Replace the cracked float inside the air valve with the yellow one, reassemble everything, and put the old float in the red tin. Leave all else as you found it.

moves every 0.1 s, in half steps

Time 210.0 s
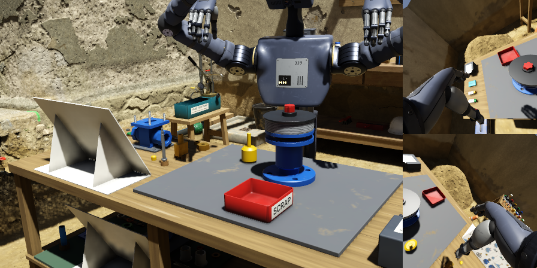C515 R502516607500600500466500406096t515488623i521606624m504606625r487607622l472604602e466506686 L616521571500600500534500594096t515512623i521394624m504394625r487393622l472396602e690514614

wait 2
Li501500500r500511501l500502501
Li502500500m501500500r500542494l502524507
Lm502500500r502564467l506554496
Li502500500r503553448l507562468
Lr502525453l504540454
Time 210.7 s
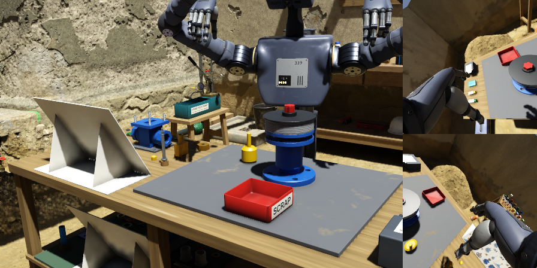C515 R502516607500600500466500406096t515488623i521606624m504606625r487607622l472604602e466506686 L616521571500600500534500594096t515512623i523395624m506394625r489456593l477448599e690514614

Ll502513464
Lr500500492
hold
Lr500500498l501500498
Ri501500500r500489501l500498501
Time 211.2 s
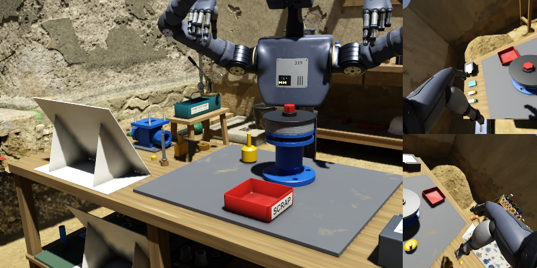C515 R502516607500600500466500406096t515488623i521606624m504606625r487607622l472604602e466506686 L616521571500600500534500594096t515512623i524395624m506394625r490460567l479461563e690514614

Ri502500500m501500500r500458494l502476507 Ll500500498
Rm502500500r502436467l506446496 Ll500500498
Rm502500500r503447447l507438468
Ri501500500r502475452l504460454
Ll500500499
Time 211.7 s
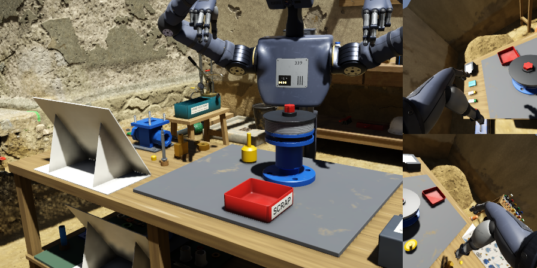C515 R502516607500600500466500406096t515488623i523605624m506606625r490540570l478538570e466506686 L616521571500600500534500594096t515512623i524395624m506394625r490460566l479461560e690514614

Rl501500485
Rr500500498l501500497
Rl501500498 B500500494
B500500479
R498500501l500500498 B500500461
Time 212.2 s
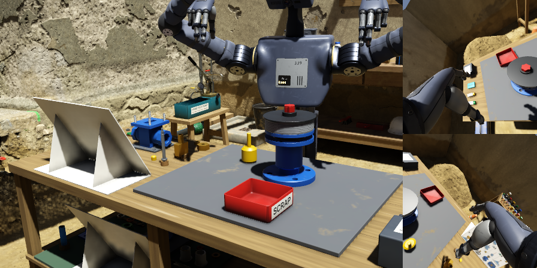C515 R498516610500600500462500407096t515488623i524605624m506606625r490540567l479539562e466506689 L611521570500600500537500593096t515512623i524395624m506394625r490460566l478461560e688514611

Rl500500498 L494498502 B500500450
R494500505 B500500452
B500500466
B500500485
R509498495 L510502496
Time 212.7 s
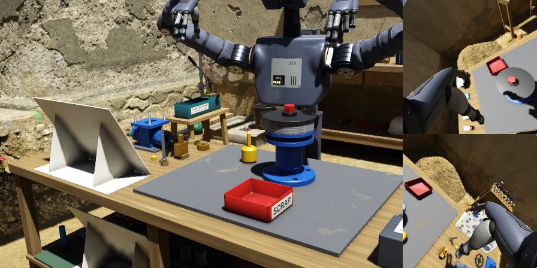C515 R486516624500600500451500413096t515488623i524605624m506606625r490540567l478539560e464506707 L592521569501600500549500587096t515512623i524395624m506394625r490460566l478461560e673514599

hold
hold
hold
L496498504
hold
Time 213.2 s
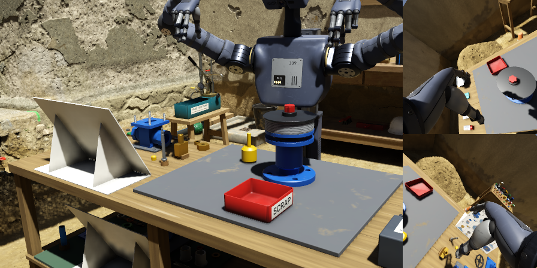C515 R486516623500600500451500413096t515488623i524605624m506606625r490540567l478539560e464506706 L593521569500600500548500587096t515512623i524395624m506394625r490460566l478461560e674514599

hold
hold
hold
R489524502500498500500t500504501i500493501m500496500
R477550502t500512501i500485501m500488500 L496504501500502500500t500496501i500507501m500504500
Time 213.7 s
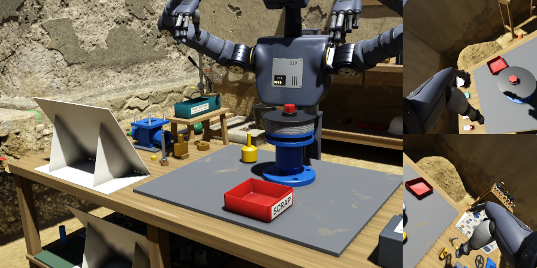C515 R485519623500600500452500412096t515490624i524601625m506604625r490540567l478539560e464507707 L593521569500600500549500587096t515512623i524395624m506394625r490460566l478461560e674514599

R466572501500496500500t500511501i500486501m500488500 L478524506500518500500t500488501i500515501m500512500
R460586501500496500500t500513500i500489500m500488500 L460548509500536500500t500489501i500514501m500512500
R459592502500496500500t500512500i500490500m500488500 L443568511500548500500t500487500i500511500m500512500
R459592502500496500500t500511500i500496500m500489500 L434580513500556500500t500488500i500511500m500512500
R459592502500496500500i500496500m500495500e483548534 L430586515500560500500t500487500i500511500m500512500
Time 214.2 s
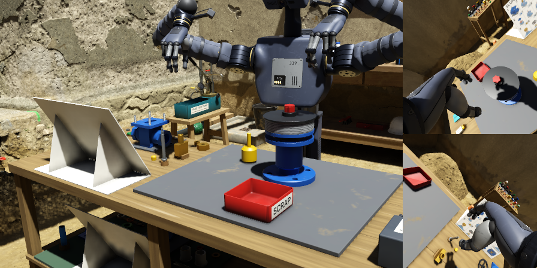C515 R475543623500600500455500410061t515509624i524585626m506585625r490540567l478539560e457521714 L580537572501600500579499561065t515494624i524415626m506412625r490460566l478461560e672521595

R462592502500496500500t500501500i500500499m501500500e487542533 L428586516500562500500t500488500i500510500m500512500
R462590502500496500500t500514499i500492499m500494499r500501498l501500498e488542532 L428586516501560501500t500495500i500505500m500505500
R462586502499496499500t500501500i500498500m500498500r500500499l501500499e491540529 L431584516500558503500t500497500m500505500
R469570501500496500500t501516499i500492500m500491499r500500498l500500498 L444570512500552503500t500501500i500501500m500501500
R477550502t500494500i500503500m500501500r500500501l500500501 L459550508500542500500t500488499i499507499m500507499r500500499l501500499
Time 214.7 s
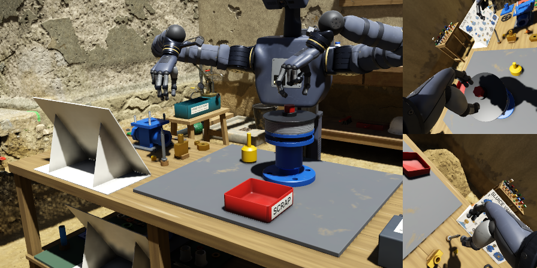C515 R465565623500600501459501409044t516519624i524578625m506579625r490540565l479539559e454532722 L562558576500600500599500513049t515486624i524423626m506421625r490460566l478461560e663531588

R490526501499498501500 L479526503500524500500t500498500i500501500m500501500r501500500l501500500e478508490
L494508503t501487498i500506499m500507498r500500499l501500499
R501498501 L503498503500502503500t500504500i500496500m500498500r500500501l500500501
Li500497500
hold
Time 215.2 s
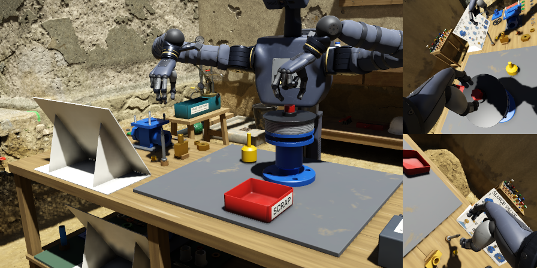C515 R464567624500600500459500409056t515511624i524582625m506582625r490540566l479539560e454533723 L561560576499600500600501505044t515482624i523424625m506423625r490460566l479461560e661532587

hold
Ll500500499
hold
hold
L500500500
L499510499
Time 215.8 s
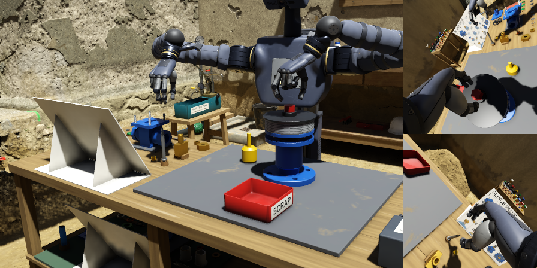C515 R464567623500600500459500409056t515511624i524582625m506582625r490540566l479539560e454533723 L561560576499600500600501505046t515484624i524423625m506423625r490460567l478461559e661532587

L497524500
L497532500
L499534499499498499500
L499526499
L500512500500500500500
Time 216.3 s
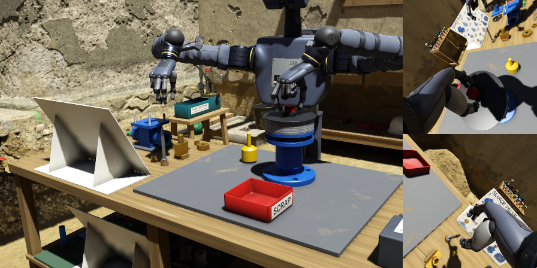C515 R464567623500600500459500409056t515511624i524582625m506582625r490540566l479539560e454533723 L560568576500600499600500506046t515484624i524423625m506423625r490460567l478461559e661535587

hold
L500498500
Lt500492500i500508500m500508500
Lt500488500i500512500m500511500
Lt500488500i500512500m500511500
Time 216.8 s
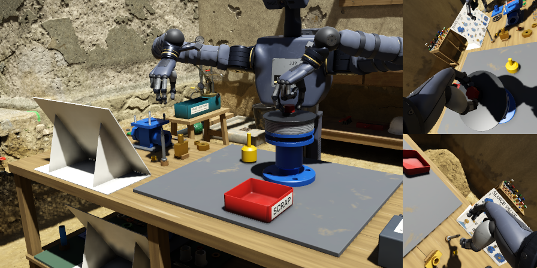C515 R464567623500600500459500409056t515511624i524582625m506582625r490540566l479539560e454533723 L560568576500600500600500506030t515476624i524431625m506431625r490460567l478461559e661535587

Lt500498500i500501500m500501500r500500499
Lt501493498i500501499m500500499r500500498l501499498
Lt501485496i499505498m500504498r500500497
Lt502482495i499508498m500506498r500500497l501499497
Lt502481495i499509498m500508498r500500497
L499500501500480500500i499510498r500500497l500500498
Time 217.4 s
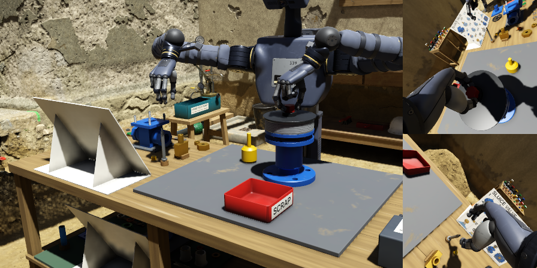C515 R464567623500600500459500409056t515511624i524582625m506582625r490540566l479539560e454533723 L560568576500600500600500506026t515474624i524432625m506433624r490460563l479460556e661535587

L499500501500442500500r500500497l500500498
L499500501500414500500t502481495r500500497l500500498e498462507
L499500501500406500500r500500497l500499498
L499500501500408500500t502485496i499507498m500506498
L497500500500440500500t501494499i499503499m500502499r500500501l501500500
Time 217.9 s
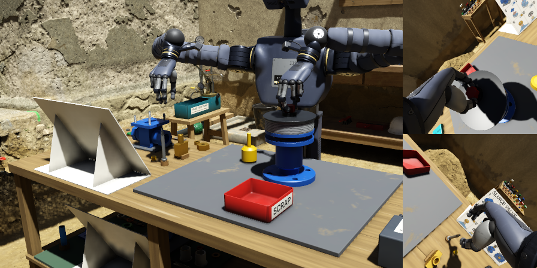C515 R464567624500600500459500409056t515511624i524582625m506582625r490540566l479539560e454533723 L560568576500600500571500570025t514473624i524433625m506433625r490460559l478459553e659527587

L499500499500478500500t501501500i500499500m500499500l500501501
Lt501502500i500497500m500498500
Lt501502500i500496500m500497500
Lt501503500i500496500m500496500
hold
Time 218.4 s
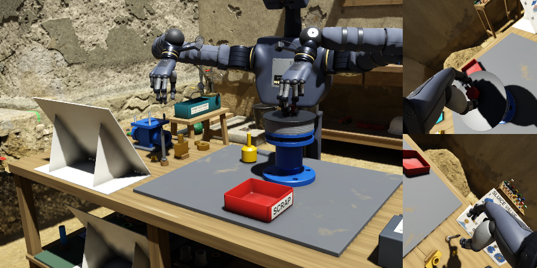C515 R464567623500600500459500409056t515511624i524582625m506582625r490540566l479539560e454533723 L560568576500600500564500577033t514477624i524429625m506430625r490460560l478460554e657526587

hold
Lt500502500i500497500m500497500r500500502l501500502
L500498500t500507500i500493500m500493500l501500503
L500494500l500500504
Lr500500502l500501502
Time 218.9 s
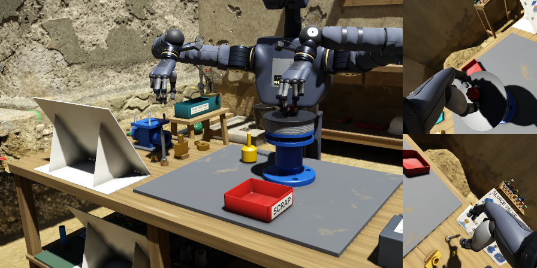C515 R464567623500600500459500409056t515511624i524582625m506582625r490540566l479539560e454533723 L560567576500600500564500577048t515484624i524422625m506422625r490460563l479461558e657526587

Lm500498500r500500502l500500502
Lr500500502
Lr500500502
L501500501l500500501
L507500510
L515500516
L534498505
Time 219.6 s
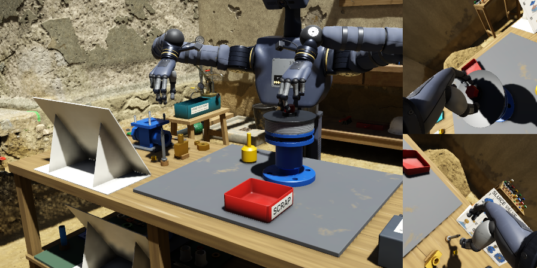C515 R464567623500600500459500409056t515511624i524582625m506582625r490540566l479539560e454533723 L561568577500600500564500577050t515486624i524421625m506421625r490460565l478461560e658526588

L553498490
L552500501m500500501
L540500523i498506500
L509498546i499508500e500486506
L477498558i500509500
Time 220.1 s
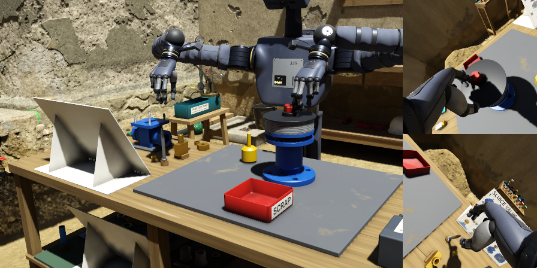C515 R465567623500600500459500409056t515511624i524582625m506582625r490540566l479539560e454533723 L572567580500600500563500578051t515486624i521419625m506421626r490460566l478461560e667527591

L447498555i501506500
L431502534i502498500
R492504500 L435506505i502497500m502493501
L455508473i502496500m502488502
R500502494 L493508450m501486502
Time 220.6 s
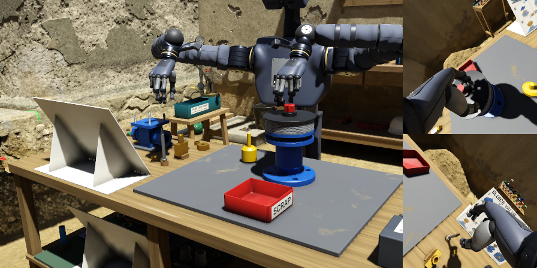C515 R463567624500600500459500409056t515511624i524582625m506582625r490540566l479539560e454533723 L558567586500600499564500577047t515486624i524423625m506424625r490460566l478461560e654524587

L527504443m501491501
L551498455i500499500e549512513
R504498502 L560496473m500500501e560510519
L551498500m499504500
L534500526i498506500m499505500
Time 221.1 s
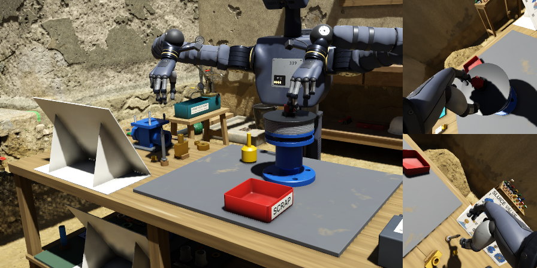C515 R464567623500600500459500409056t515511624i524582625m506582625r490540566l479539560e454533723 L569567576500600500564500577055t515486624i524416625m507416626r490460566l478461560e666527590

R501498501 L506500546i499507500
R500498503 L477500558i500508500
L449500557i503507500
L430500538i504499500
R490504501 L432504507i502497500m502495500
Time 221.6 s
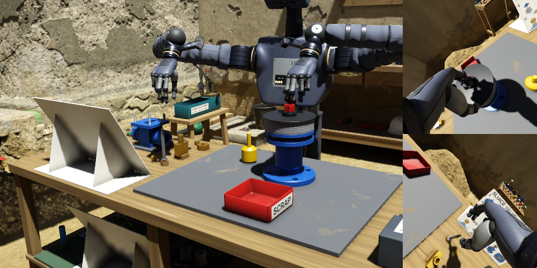C515 R465566624499600500460499409056t515511624i524582625m506582625r490540566l479539560e454533723 L565566588499600499563501578043t515486624i523425625m505430623r490460566l478461560e659524588

L452508476i501496500m502488502e462494491
L490510453m501487502e497500500
L527504443m501491502
L551498455m500496501
R506498500 L560496473m500501500
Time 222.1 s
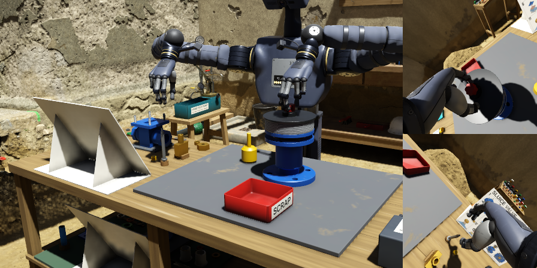C515 R464567623500600500459500409056t515511624i524582625m506582625r490540566l479539560e454533723 L564567577500600500564500577054t515486624i525418625m507416626r490460566l478461560e660526588

L551498500i498503500m499504499
R500500500 L535500525i498506500
R500498503 L506500546i499507500
L477500558i500508500m500501500
L449498557i501506500
